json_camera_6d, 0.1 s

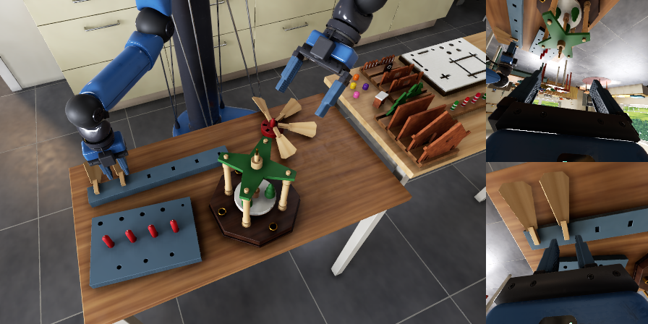R -344 25 875, 1 61 79, 93 -30 22, 33. L 120 -131 651, -50 82 29, 69 57 -44, 94. Base. Camera 1512, -1 -61 -79
{"right": {"position": [-0.344, 0.025, 0.875], "rotation": [-0.375, -0.733, 0.567, 0.927, -0.301, 0.224], "gripper": 0.033}, "left": {"position": [0.120, -0.131, 0.651], "rotation": [0.528, 0.024, 0.849, 0.688, 0.574, -0.444], "gripper": 0.094}, "base": [0.000, 0.000, 0.000]}

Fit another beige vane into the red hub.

{"right": {"position": [-0.344, 0.029, 0.881], "rotation": [-0.378, -0.733, 0.566, 0.926, -0.303, 0.226], "gripper": 0.033}, "left": {"position": [0.120, -0.131, 0.651], "rotation": [0.528, 0.024, 0.849, 0.688, 0.575, -0.444], "gripper": 0.094}, "base": [0.000, 0.000, 0.000]}
